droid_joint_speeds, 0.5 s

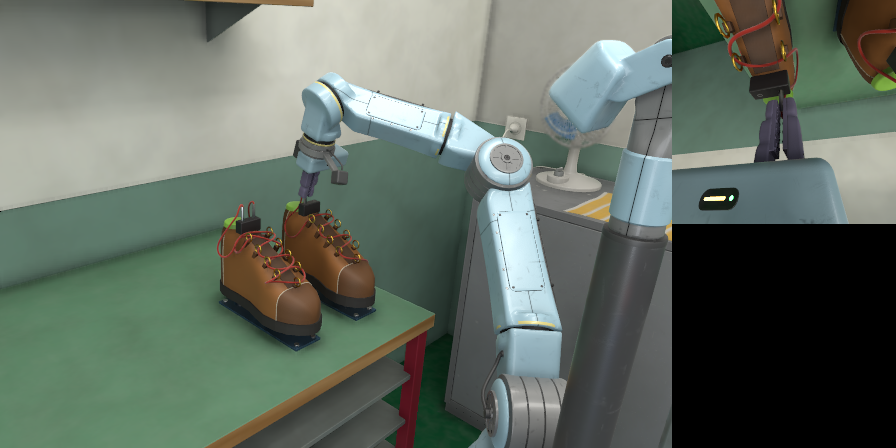R joints -131 -44 -86 77 -89 108 -2, 598 -34 219, 28 0 -96, -1 100 0, 5. Torso joints 341. Base. Camera -193 708 563, 64 -68 -36, -71 -70 5

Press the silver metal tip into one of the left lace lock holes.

[0.00, -0.01, 0.00, 0.02, 0.00, -0.02, 0.02, 1.00, 0.000, 0.000, 0.000, 0.000]
